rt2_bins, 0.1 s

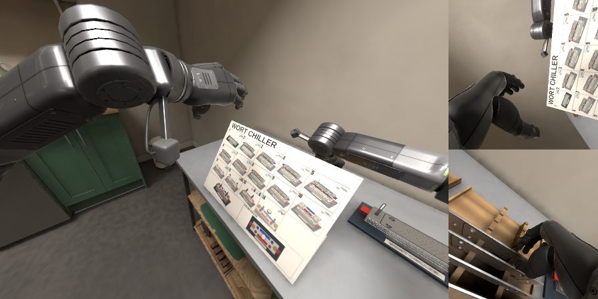R 655 -357 86, 0 0 -100, 57 -82 0, 15, tips 15 32 124, 24 62 125, 6 62 125, -10 41 66, -21 39 59. L 559 19 372, 82 3 -57, -19 95 -23, 84, tips 15 3 125, 21 -96 126, 4 -97 126, -12 -97 122, -27 -97 106. Base. Head 1 18. Camera 209 0 477, 85 1 -53, 1 -100 0

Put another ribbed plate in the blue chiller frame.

0 128 128 126 128 128 128 215 128 128 128 128 128 128 128 128 128 128 128 128 128 128 128 128 128 128 128 128 128 32 128 128 128 128 128 128 128 128 128 128 128 128 128 128 128 128 128 128 128 128
